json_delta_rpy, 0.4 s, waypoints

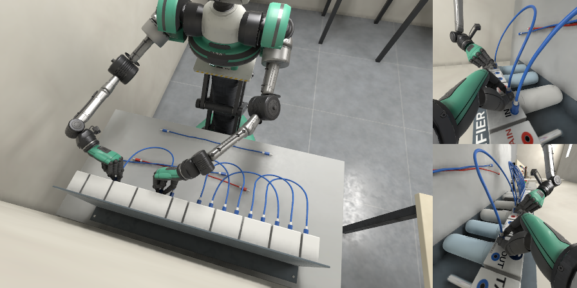R 672 -247 207, 71 20 -67, -26 96 1, 0, tips 24 41 122, 15 61 127, 7 45 63, -10 43 56, -22 42 51. L 676 -58 208, 70 -21 -68, 28 96 -1, 0, tips 27 -42 122, 15 -60 126, 7 -45 63, -10 -43 55, -22 -42 51. Base. Camera 832 210 1022, -43 -14 -89, -26 96 -2

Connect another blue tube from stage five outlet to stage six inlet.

{"right": {"position": {"x": 3.8, "y": -0.2, "z": -3.3}, "rotation": {"roll": -0.1, "pitch": -0.3, "yaw": -0.9}, "thumb": {"thumb_x": 0.0, "thumb_y": -1.2, "thumb_z": 0.1}, "index": {"index_x": 0.0, "index_y": 1.0, "index_z": 0.0}, "ring": {"ring_x": -0.2, "ring_y": 0.3, "ring_z": -0.2}, "little": {"little_x": 0.4, "little_y": 0.0, "little_z": 0.0}}, "left": {"position": {"x": 5.9, "y": 0.0, "z": -4.3}, "rotation": {"roll": 0.1, "pitch": 0.0, "yaw": 0.8}, "thumb": {"thumb_x": 0.2, "thumb_y": 1.1, "thumb_z": 0.0}, "index": {"index_x": 0.0, "index_y": -1.0, "index_z": 0.0}, "middle": {"middle_x": 0.0, "middle_y": 0.0, "middle_z": 0.1}, "ring": {"ring_x": -0.2, "ring_y": -0.4, "ring_z": 0.4}, "little": {"little_x": 0.5, "little_y": 0.4, "little_z": 0.0}}, "base": {"forward": 0.5, "left": 0.0, "turn_left": 0.0}}
